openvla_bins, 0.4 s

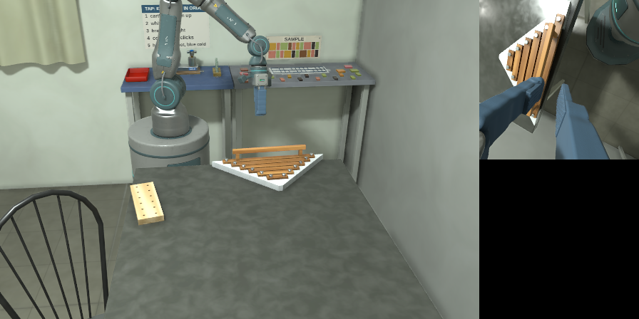R 77 -180 1753, 3 98 19, -15 -18 97, 25. Base. Camera 1584, 0 -89 -46

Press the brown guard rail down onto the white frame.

done
